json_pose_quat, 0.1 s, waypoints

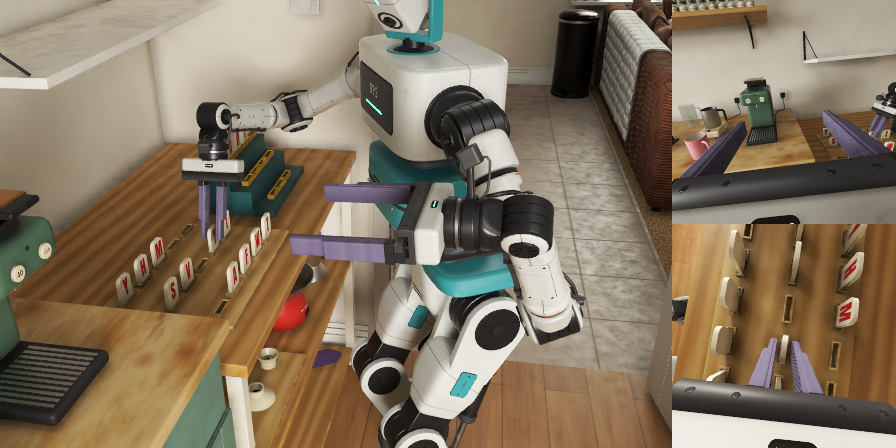R 476 -166 52, 15 31 -94, 90 -44 -1, 24. L 363 452 366, 85 -52 -7, -52 -85 5, 128. Base. Camera 529 1238 760, -21 -87 -45, -97 25 -3
{"right": {"position": [0.476, -0.166, 0.052], "rotation": [0.095, -0.836, -0.521, -0.147], "gripper": 0.024}, "left": {"position": [0.363, 0.452, 0.366], "rotation": [0.202, 0.709, -0.180, 0.651], "gripper": 0.128}, "base": [0.000, 0.000, 0.000]}

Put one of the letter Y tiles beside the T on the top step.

{"right": {"rotation": [0.091, -0.836, -0.521, -0.143], "gripper": 0.000}, "left": {"position": [0.364, 0.452, 0.366]}}
